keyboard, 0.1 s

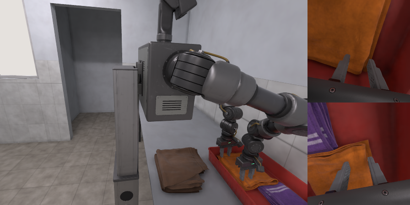R 506 581 609, 11 99 3, -98 11 -15, 38. L 479 579 788, 10 99 5, -98 11 -15, 38. Base. Camera 638, 1 30 95, 100 -4 0

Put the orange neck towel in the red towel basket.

R> a1 f2 x3 L> a1 f3 x3
